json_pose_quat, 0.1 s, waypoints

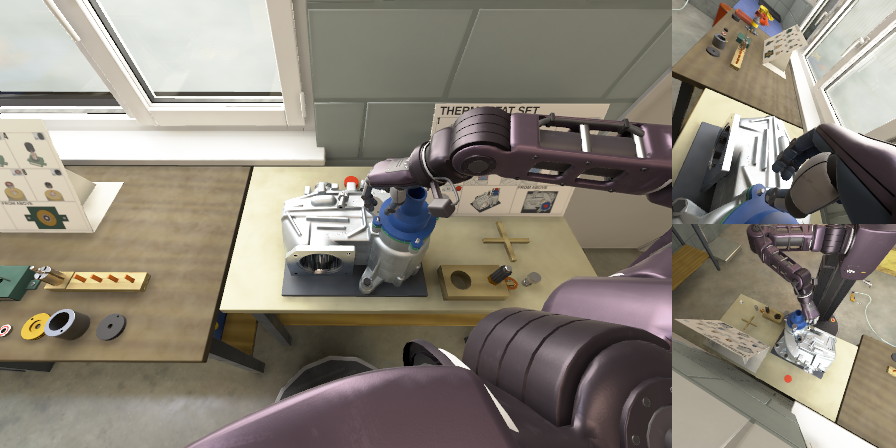R 364 -203 962, 0 0 -100, 76 65 0, 16, tips 12 25 105, 20 54 105, 5 54 105, -8 34 55, -18 33 50. Base. Head -20 57. Camera 116 -27 1351, 52 -19 -83, -34 -94 0
{"arm": {"position": [0.364, -0.203, 0.962], "rotation": [0.001, 0.419, 0.908, 0.002], "gripper": 0.016, "thumb": [0.012, 0.025, 0.105], "index": [0.020, 0.054, 0.105], "middle": [0.005, 0.054, 0.105], "ring": [-0.008, 0.034, 0.055], "little": [-0.018, 0.033, 0.050]}, "base": [0.000, 0.000, 0.000], "head": [-0.351, 0.987]}

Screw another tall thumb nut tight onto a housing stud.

{"arm": {"position": [0.372, -0.202, 0.984], "rotation": [0.000, 0.415, 0.910, 0.001], "gripper": 0.034, "thumb": [0.012, 0.016, 0.105], "index": [0.020, 0.062, 0.106], "middle": [0.005, 0.062, 0.105]}, "base": [0.000, 0.000, -0.001], "head": [-0.345, 0.987]}
